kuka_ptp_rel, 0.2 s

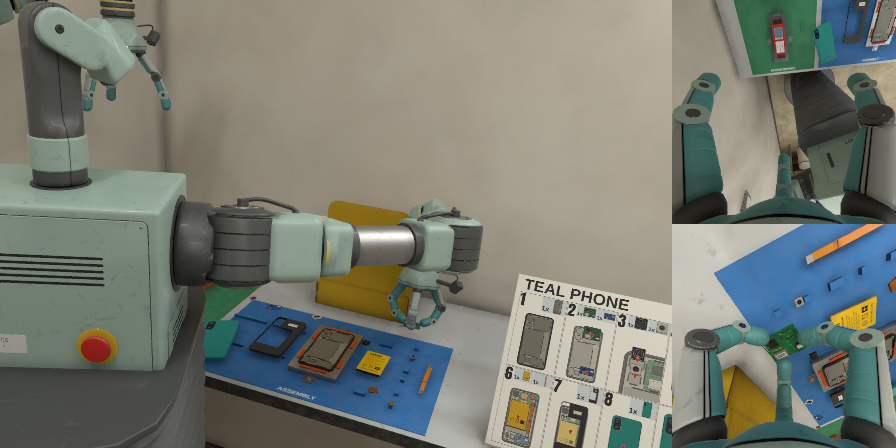R joints 74 70 -84 69 -122 109 41, 423 -563 51, -19 9 -98, -20 97 13, 36, tips 0 -26 132, 22 13 132, -22 13 132. L joints 135 11 -99 65 -101 137 -84, 466 46 495, 0 0 -100, 0 -100 0, 142, tips 0 82 147, 71 -41 147, -71 -41 147. Torso joints 355. Base. Camera -669 -278 666, 94 -9 -33, -7 -100 7

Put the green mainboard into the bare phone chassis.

R: PTP_REL {A1 2.19, A2 0.60, A3 -3.02, A4 7.09, A5 0.59, A6 -2.29, A7 -6.67}
R: GRIP(20.4)
L: PTP_REL {A1 0.07, A2 -0.08, A3 -0.07, A4 -0.16, A5 0.00, A6 0.09, A7 -0.16}
